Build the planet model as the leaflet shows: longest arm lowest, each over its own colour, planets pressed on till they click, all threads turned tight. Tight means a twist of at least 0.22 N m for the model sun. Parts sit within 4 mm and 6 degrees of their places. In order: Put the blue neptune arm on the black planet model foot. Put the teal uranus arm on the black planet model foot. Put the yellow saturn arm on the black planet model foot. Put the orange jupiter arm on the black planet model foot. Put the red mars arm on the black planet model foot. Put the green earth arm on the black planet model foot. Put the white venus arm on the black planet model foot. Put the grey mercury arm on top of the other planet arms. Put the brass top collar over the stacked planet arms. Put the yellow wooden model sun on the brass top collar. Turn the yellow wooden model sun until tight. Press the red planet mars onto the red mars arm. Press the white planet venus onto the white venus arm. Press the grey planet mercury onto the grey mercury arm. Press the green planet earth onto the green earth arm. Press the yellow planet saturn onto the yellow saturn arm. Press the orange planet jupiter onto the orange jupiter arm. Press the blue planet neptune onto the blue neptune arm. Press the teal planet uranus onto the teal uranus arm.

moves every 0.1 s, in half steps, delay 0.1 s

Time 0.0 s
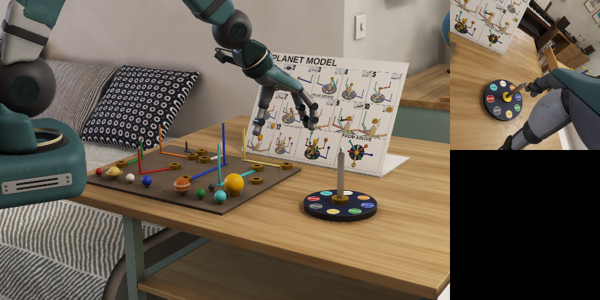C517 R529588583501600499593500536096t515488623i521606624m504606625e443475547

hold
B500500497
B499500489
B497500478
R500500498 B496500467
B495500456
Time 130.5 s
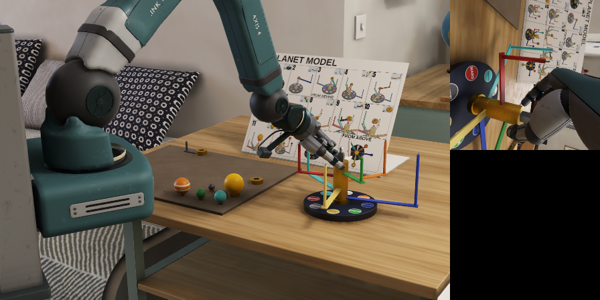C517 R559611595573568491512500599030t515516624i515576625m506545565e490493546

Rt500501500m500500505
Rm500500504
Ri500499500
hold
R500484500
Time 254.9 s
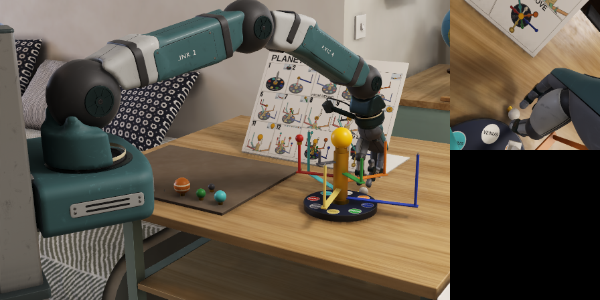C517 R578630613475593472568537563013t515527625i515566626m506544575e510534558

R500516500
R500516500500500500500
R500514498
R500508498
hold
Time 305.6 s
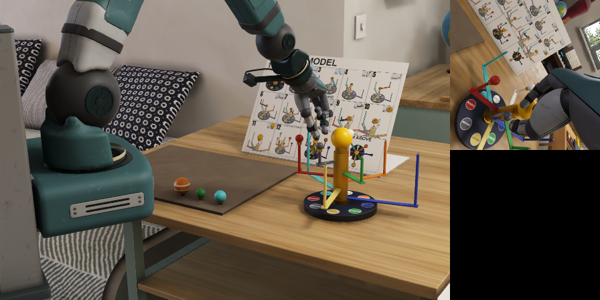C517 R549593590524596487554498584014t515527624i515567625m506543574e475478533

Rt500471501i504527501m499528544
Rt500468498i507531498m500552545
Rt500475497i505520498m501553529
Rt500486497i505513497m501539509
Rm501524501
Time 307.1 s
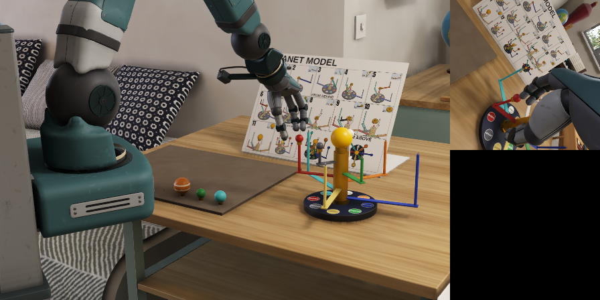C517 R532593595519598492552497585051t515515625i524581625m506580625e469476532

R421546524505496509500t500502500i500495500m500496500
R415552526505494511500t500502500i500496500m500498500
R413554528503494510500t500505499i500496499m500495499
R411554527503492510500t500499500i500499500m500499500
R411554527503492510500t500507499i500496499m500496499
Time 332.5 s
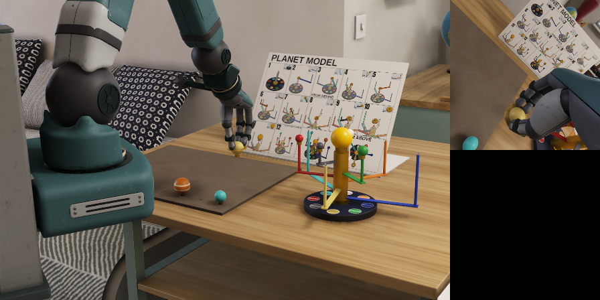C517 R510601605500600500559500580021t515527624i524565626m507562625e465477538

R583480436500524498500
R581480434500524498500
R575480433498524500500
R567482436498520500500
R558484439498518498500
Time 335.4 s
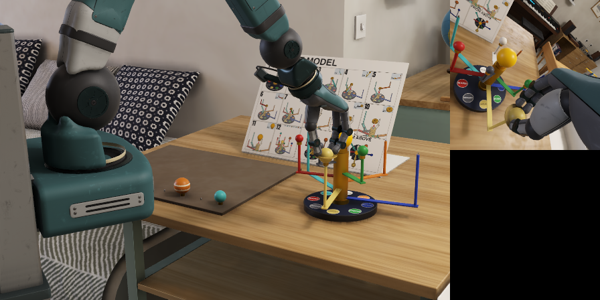C517 R548594564500600500589500545021t515527624i524565626m507562625e473475523

hold
hold
hold
R500500502
hold
hold
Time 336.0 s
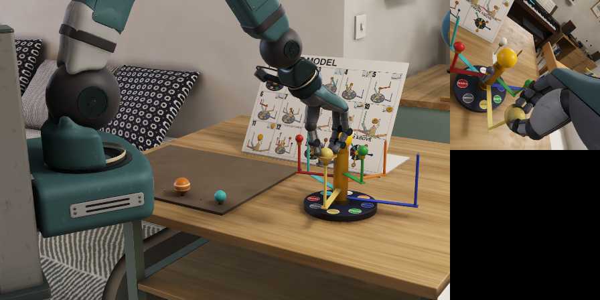C517 R548594565500600500589500545021t515527624i524564626m507562625e473475523

hold
Rt501515496i499491497m499494498
Rt502522493i498487496m499491496
R500508500t502523492
R500516500t502524492i498485496m499490496
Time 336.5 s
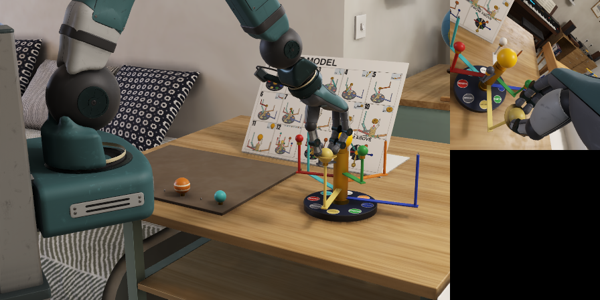C517 R548594565500600500589500545016t515529624i523559624m506561625e473475523

R500526500t501517495i499495499m500491497
R500530500t501511498i500498500m500493498
R500528502t502507499i499500500m501497499
Rt501506499i500501500m500498500
hold
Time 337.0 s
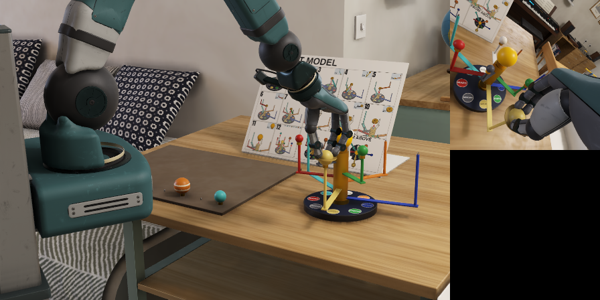C517 R548595564500600500589500545017t514527624i523558624m506560625e474475523

hold
R500516502500500500500m500498499
R500508502
R500502502t502507499i500499500
R500496502
R500496502
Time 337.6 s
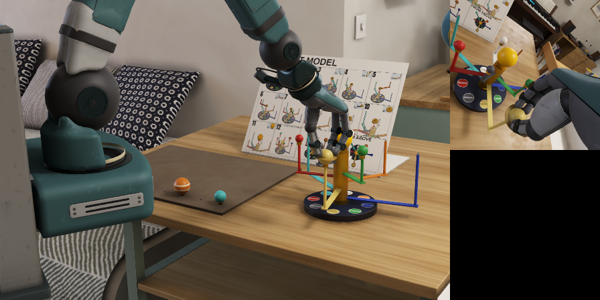C517 R548595565500600500589500545018t514528624i524559625m506561625e473475523

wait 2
Ri500498500m500496499
Rt501504499m500497499
R502500500t500501500i500499500m500499500
Rt500499500i500502500m500501500
R500498500t500497500i500504500m500504500
Rt500495500i500506500m500506500
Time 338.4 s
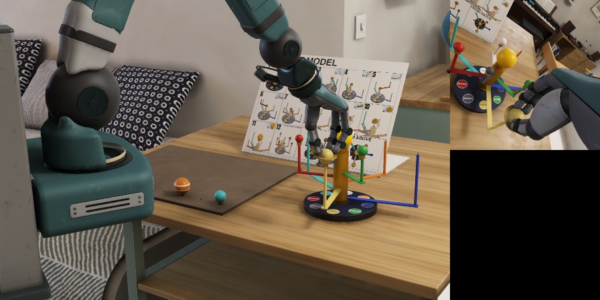C517 R548594565500600500589500545018t514528624i524559625m506561625e473475523

R500498500t501483500i500519500m500518500
R500494502t501486500i500519500m500517500
R491482505500498500500
R483474510500496500500i500507500
R468486521500492500500m500502500
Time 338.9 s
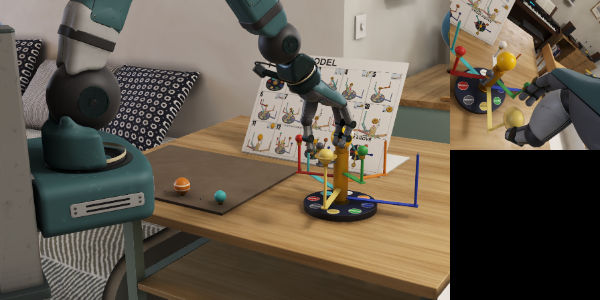C517 R547591566500600500589500546052t515513624i524580625m506580625e471474522

R457506530500488500500
R454518538500486500500
R454520542500486500500
R456520542500486502500
R458518544500486502500
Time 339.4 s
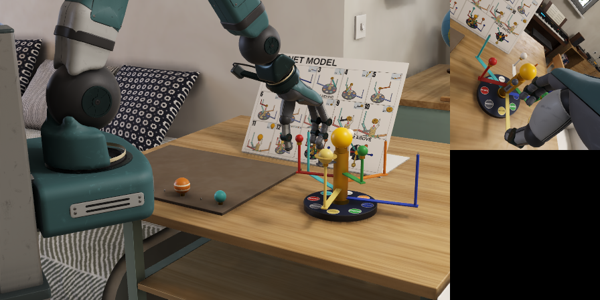C517 R535594575500600500583500556054t515512624i524581625m506581625e467473524

R457520546500486500500
R455520546500484500500
R455520548500484500500
R455518548502484500500
R453520548502484500500
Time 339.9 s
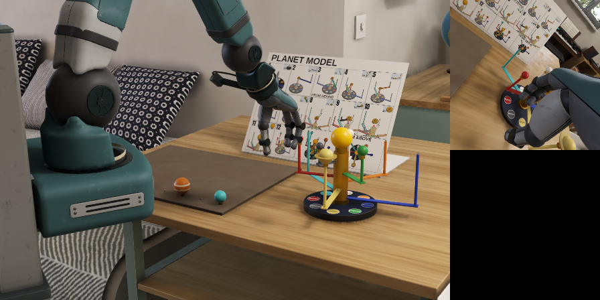C517 R526599585500600499575500567054t515512624i524581625m506581625e468474529

R451520547500484500500
R449518545500484500500
R448518543500484500500
R446520541502484500500
R446520541502484500500
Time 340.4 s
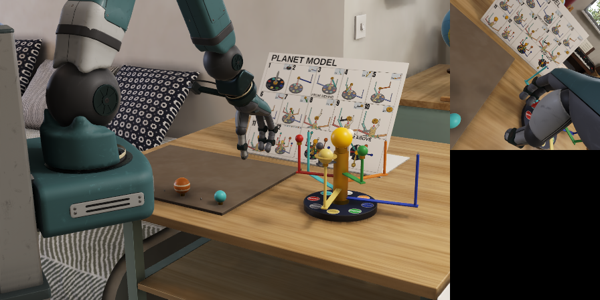C517 R512604598501600500563500578054t515512624i524581625m506581625e467477537

R444520541500484502500
R442518539500484502500
R442520535500484500500
R443520533500484500500
R441518532500484500500
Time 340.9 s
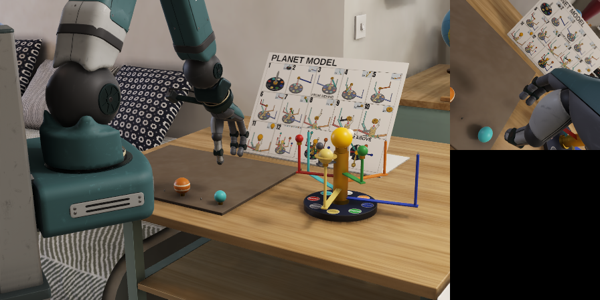C517 R498610607500600499550500586054t515512624i524581625m506581625e465479544

R439518530502484500500
R441518526502484500500
R441518524500486502500
R439518524500486502500
R440520522500484500500
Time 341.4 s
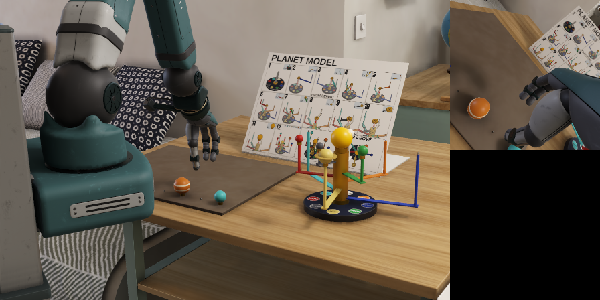C517 R484614613500600500539500592054t515512624i524581625m506581625e462481550

R444518519500484500500
R450516517500488500500
R469510511
R487502505502498500500
R496500500
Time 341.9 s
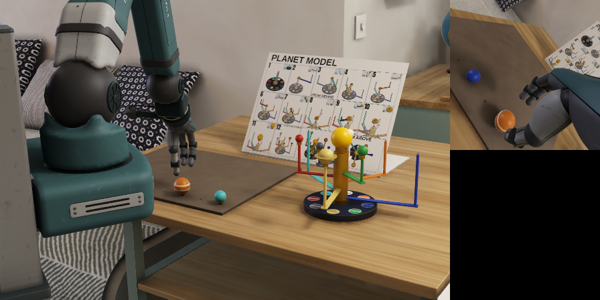C517 R473618617500600500529500596054t515512624i524581625m506581625e458484555

hold
R498504500
R498518500
R500536500
R500544500
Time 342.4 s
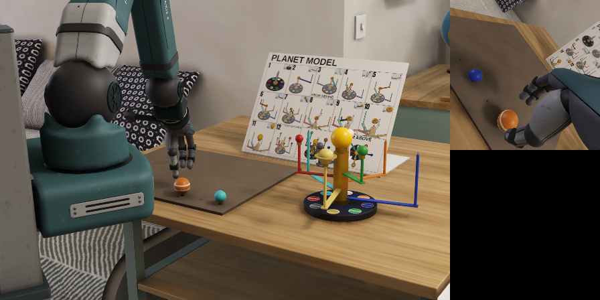C517 R473621617500600500529500596054t515512624i524581625m506581625e458485557

R500542498
R498526498
R500510498500500500500
R500500500
hold
hold
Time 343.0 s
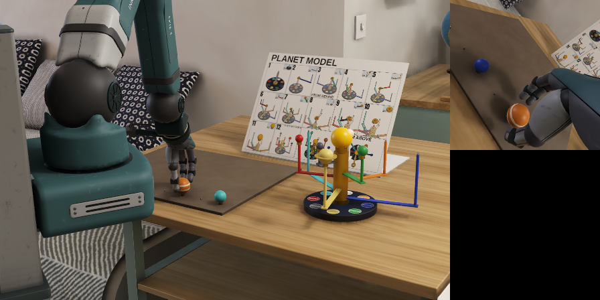C517 R473628617500600500529500596054t515512624i524581625m506581625e461491563

hold
Rt500506500i500495500m500495500
hold
Ri500495500m500495500
Rt500504500i500495500m500495500
Rt500503500i500495500m500495500
Rt500503500m500495500
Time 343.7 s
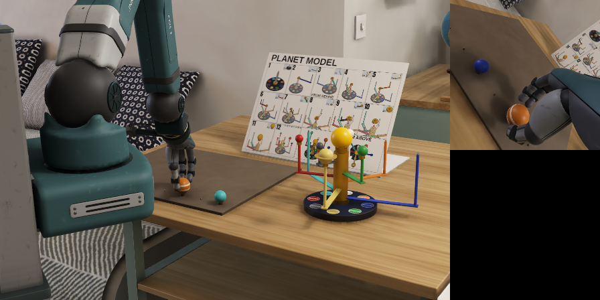C517 R473628617500600500529500596043t515518624i524576625m506575625e460491563

Rt500503500i500496500m500495500
Rt500504500i500496500m500495500
Ri500496500m500495500
Rt500504500i500496500m500495500
Rt500499500i500496500m500501500
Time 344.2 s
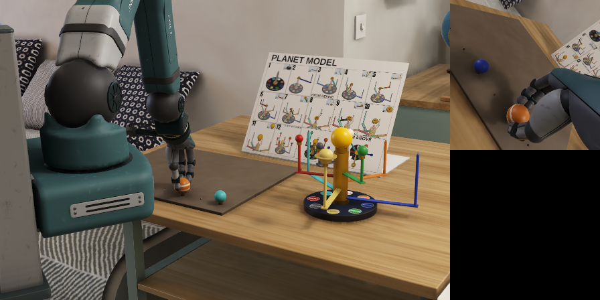C517 R473628617500600500529500596032t515522624i524569625m506568625e460491563

Ri500496500m500501500
Ri500495500
Rt500505500i499500500m500497500
Rt501509499i499499500m500495499
Rt500506499i500501499m500497499
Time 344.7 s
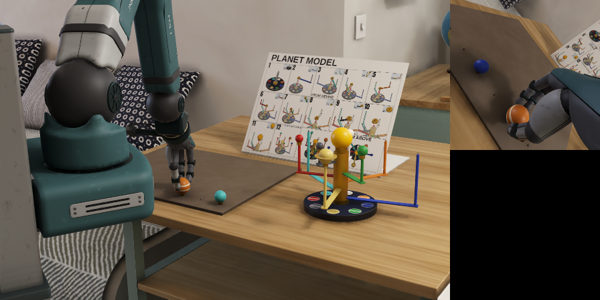C517 R473627617500600500529500596030t515522624i524566626m506568626e460491563

R500494498t500506499i500498499m500497499
R500480500t500506499i500497499m500496499
R504470500t500507499
R510470499500502500500
R524470496500506500500
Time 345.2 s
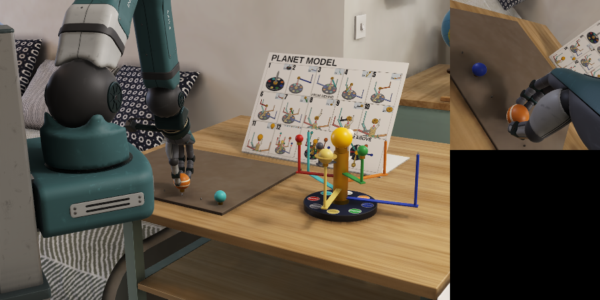C517 R473623617500600500529500596029t515523624i524566625m506567626e460487559

R545466494500512500500
R567460492500516500500
R583452490500520500500
R594446489500522500500
R597444489500522500500t500508498i499496499m500495498
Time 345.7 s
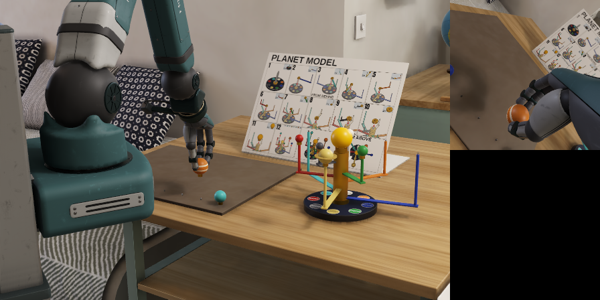C517 R486614615500600500540500592029t515523624i524566625m506567626e462483551

R598444487498520500500t501509498
R600444488498520500500t501510498m500494498
R600444488500520498500
R600444488500520498500
R600446488500518500500
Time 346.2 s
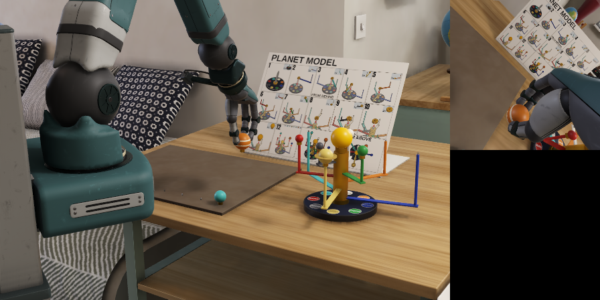C517 R511599613500600500557500582028t516524624i524566625m506567625e466478541

R600448488500518500500
R602454486500518498500
R606462484500516498500
R608474484500516498500t500508498m500495498
R610484487500516500500t500509498m500494498
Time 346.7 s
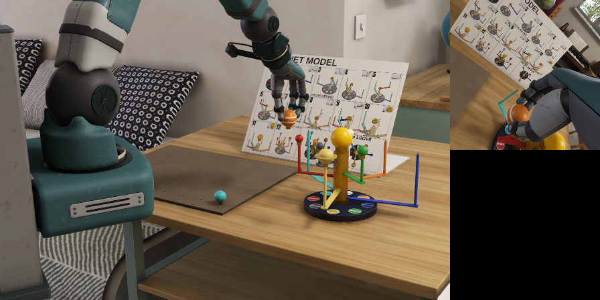C517 R537587610500600500570500572028t516524624i524566625m506567625e472479537

R610494487500516500500
R610500485500516498500
R608506484500514498500
R608512484500514498500
R602516488500512498500
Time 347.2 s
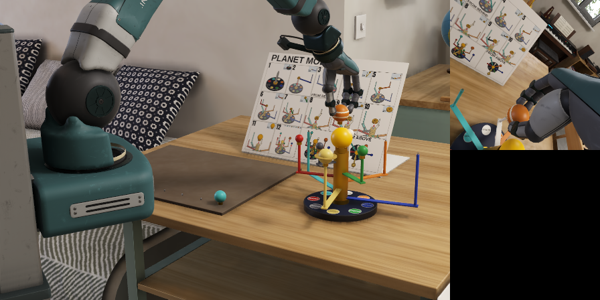C517 R565585607499600500579501561028t515523624i524566625m506567625e485487540

R592518489500510498500
R569518491500508498500
R545518492
R524514496500502498500
Rt500507499i500497500m500496499
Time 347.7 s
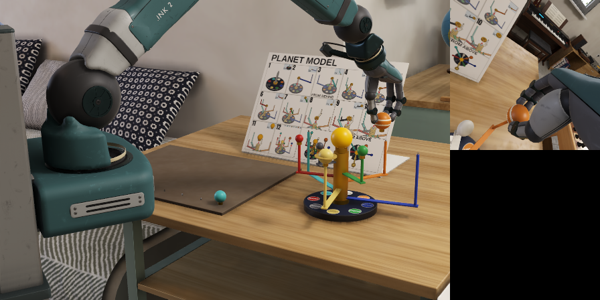C517 R586590605500600500584501554028t515523624i524566625m506567625e498498543

R502502498
hold
hold
R500508500
R500516500
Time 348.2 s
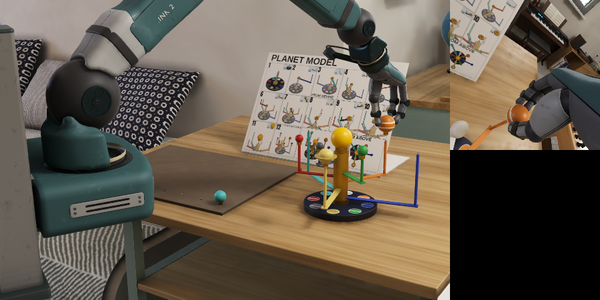C517 R587591605500600500584500554029t515523624i524566626m506567626e498498543

R500518498
R500514498
hold
R500502500
hold
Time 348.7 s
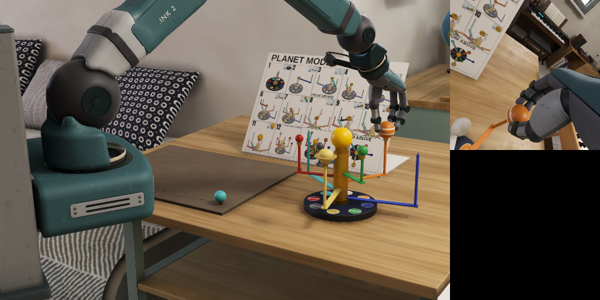C517 R587594604500600500584500554029t515523624i524566626m506567626e499500544

hold
Rt500509499i499496499m500494498
R500500500t501516497i499493498m499491497
R500508500t502522494i498490497m499488496
R500516500m499488495
R500522500t502525492i498488496m500487495
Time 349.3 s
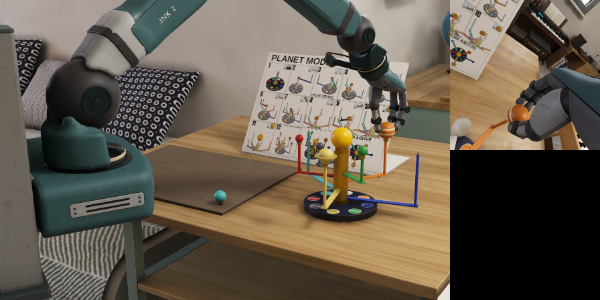C517 R587595605500600500584500554027t515524624i524565625m506566625e500500544

R500528500t502528491i498486495m500485494
Rt503531489i498485495m500485494
Rt503533489i498485495m500484494
hold
hold
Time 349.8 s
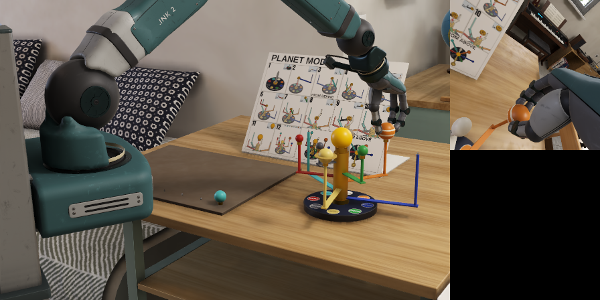C517 R587595605501600500584499554026t515524624i524564625m506566625e500501544

R498516500
R498508500
R498500500
R498492500
hold
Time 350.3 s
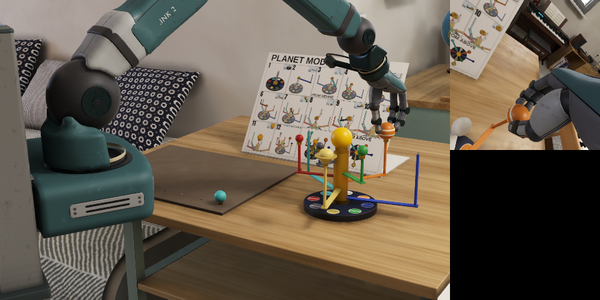C517 R587595604500600500584500554026t515525624i524564625m506566626e500500544

Rt502529490i498486495m499484493
Rt503532489i497484495m499483493
R500494500
Rt502524492i498488496m500487495
R500496500t501508499i500496499m500496499
R500498500t500499500i501501500m500501500
Rt500497500i500503500m500503500
Rt500496500i500505500m500505500
R498498500t500490499i500513499m500512499
R498492500t500492500i499511500m500510500
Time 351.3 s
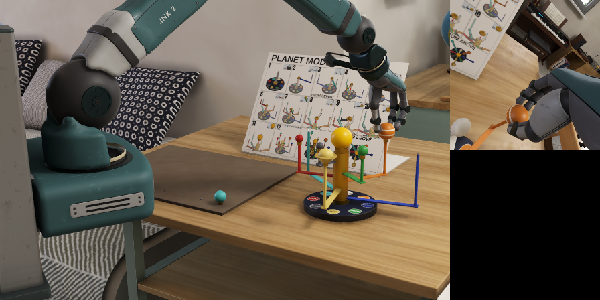C517 R587594605500600500584500554032t515521625i525567625m506569626e499500544

R494476501t500496500m500506500
R484462502500498500500i499502500m500501500
R461468506500496500500t500502500
R437486512500492500500
R416502518500490500500
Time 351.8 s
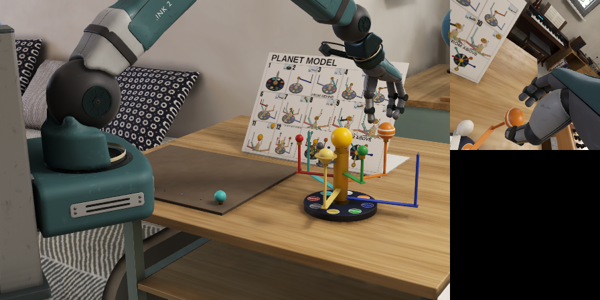C517 R583588605500600500583500555048t515515625i524578625m506578626e496495543

R402510521500488500500
R393514524500486502500
R391516524500484502500
R391518524500484502500
R391520526500482502500
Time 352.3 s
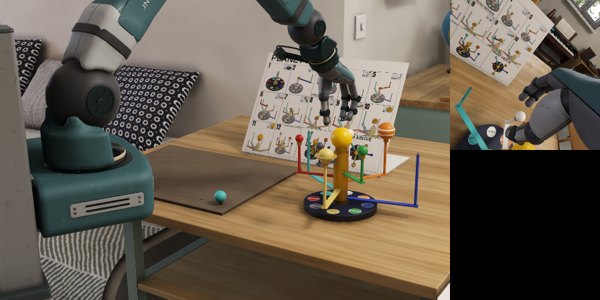C517 R558591610500600500576499565047t515516625i524578625m506578626e484486542

R393524526500482500500
R393528524500482500500
R393530524500482502500
R391530526500480502500
R391532526500480502500
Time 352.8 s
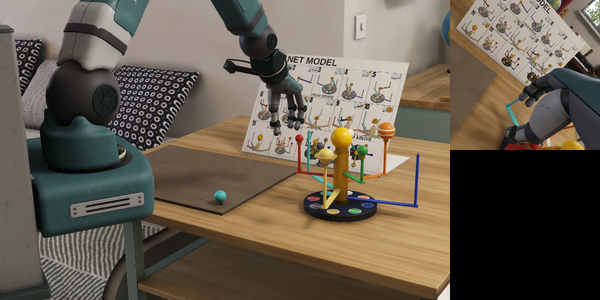C517 R530597616501600500564499576047t515516625i524578625m506578626e474482544

R391532524500478502500
R393532524500478500500
R391532524500478500500
R391532524500478502500
R391532526500476502500
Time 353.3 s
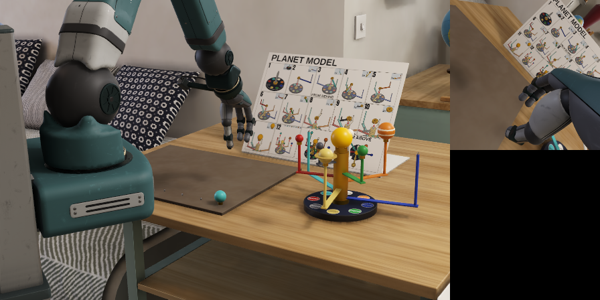C517 R500606622501600500546500589047t515516625i524578625m506578626e465482550

R391532526500476500500
R389532523500476502500
R389532523500476502500
R391532524500476500500
R391532522500476500500
